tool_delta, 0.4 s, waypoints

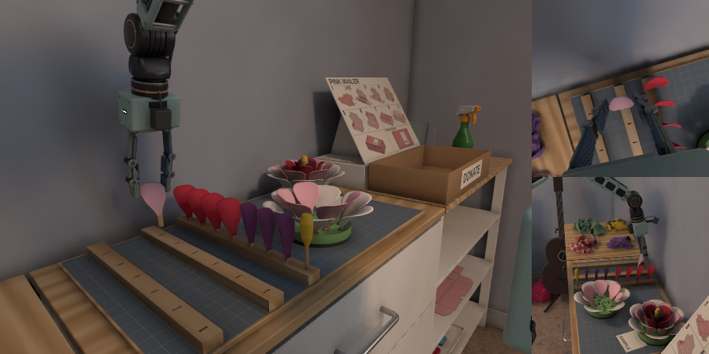R -240 177 674, -16 97 16, 72 0 69, 52. Base. Camera 1108, -1 25 97, 100 3 0

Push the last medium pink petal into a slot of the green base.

R477555425491501533499 B500500500
